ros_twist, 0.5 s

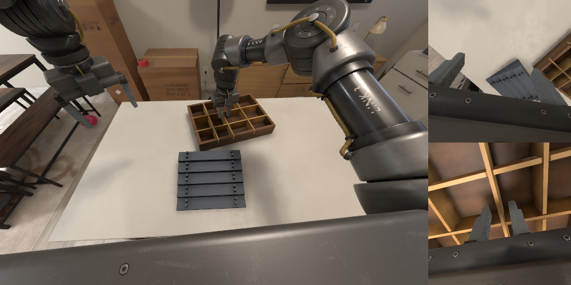R 629 -100 65, 0 0 -100, -21 98 0, 30. L 441 240 276, 0 0 -100, 60 -80 0, 110. Base. Camera 124 -7 536, 59 -5 -80, -9 -100 0

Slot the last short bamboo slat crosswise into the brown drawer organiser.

right_twist: {linear: {x: 0.001, y: 0.002, z: 0.181}, angular: {x: 0.00, y: 0.00, z: 0.00}}
right_gripper: {position: 0.030}
left_twist: {linear: {x: 0.000, y: 0.000, z: 0.000}, angular: {x: 0.00, y: 0.00, z: 0.00}}
left_gripper: {position: 0.110}
cmd_vel: {linear: {x: 0.000, y: 0.000}, angular: {z: 0.000}}
